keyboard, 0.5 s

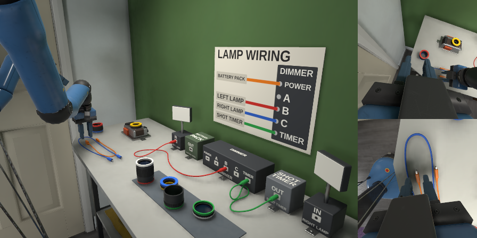R -438 401 1098, -7 99 10, 77 0 63, 28. L -566 172 1233, 53 70 48, 68 0 -74, 30. Base. Camera 448, -1 29 96, 100 2 0

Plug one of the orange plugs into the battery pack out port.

R> a2 f1 s5 k6 q1 j2 x10
